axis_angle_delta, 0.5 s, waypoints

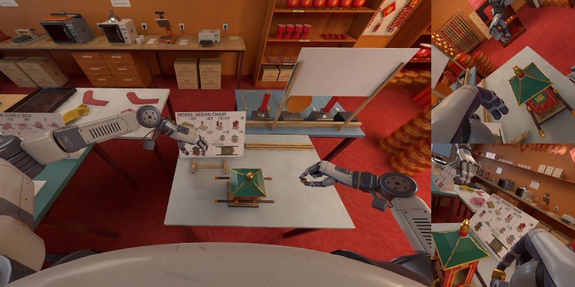R 368 -351 1083, 7 47 -88, 74 56 36, 4, tips 17 33 124, 16 59 126, 7 45 65, -10 42 57, -22 41 52. L 468 85 1129, 0 -14 -99, 0 99 -14, 52, tips 15 -13 124, 23 -80 125, 6 -80 125, -10 -40 66, -21 -39 59. Base. Head 0 51. Camera 127 0 1612, 63 0 -78, 0 -100 0

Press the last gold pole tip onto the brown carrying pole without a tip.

right position: -1.5 0.5 -13.2; rotation: 0.31 0.59 -0.75 32.8; gripper: 0.0; thumb: 0.1 1.4 -0.4; index: 0.2 -1.5 -0.5; middle: 0.0 0.0 -0.2; ring: 0.0 0.1 -0.1; little: 0.0 0.1 0.0
left position: -5.6 0.0 -13.2; rotation: -0.18 -0.29 -0.94 0.5; gripper: 5.2; thumb: 0.0 0.0 0.0; index: 0.0 0.0 0.0; middle: 0.0 0.0 0.0; ring: 0.0 0.0 0.0; little: 0.0 0.0 0.0
base: 0.0 0.0 0.0
